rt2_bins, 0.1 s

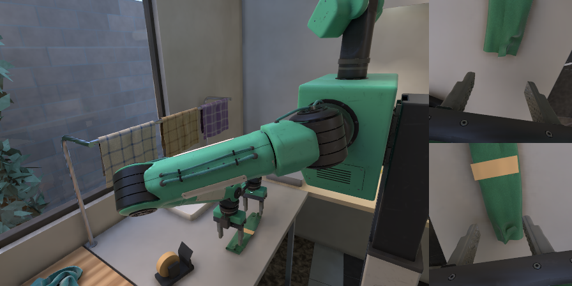R 374 -39 73, -1 0 -100, 100 10 -1, 60. L 357 178 91, 0 -1 -100, -100 -9 0, 71. Base. Camera -40 773 730, 56 -75 -34, -81 -58 -5

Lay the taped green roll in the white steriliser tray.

0 128 127 128 128 128 128 116 128 127 127 129 128 128 92 128 128 128
